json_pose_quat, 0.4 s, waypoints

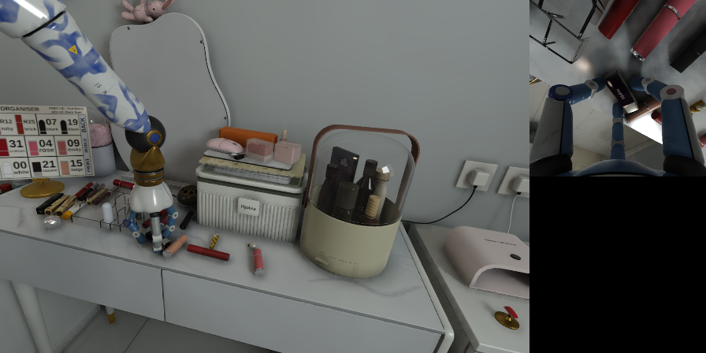R 550 -47 15, 0 0 -100, 73 -68 0, 42, tips 0 -29 147, 25 15 146, -25 15 146. Base. Camera 370 -594 419, 63 67 -39, 75 -65 9
{"arm": {"position": [0.550, -0.047, 0.015], "rotation": [0.002, 0.918, 0.397, -0.001], "gripper": 0.042, "thumb": [0.000, -0.029, 0.147], "index": [0.025, 0.015, 0.146], "middle": [-0.025, 0.015, 0.146]}, "base": [0.000, 0.000, 0.000]}

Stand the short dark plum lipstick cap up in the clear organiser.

{"arm": {"rotation": [0.003, 0.918, 0.397, -0.003], "gripper": 0.033, "thumb": [0.000, -0.024, 0.147], "index": [0.020, 0.012, 0.147], "middle": [-0.022, 0.013, 0.146]}}
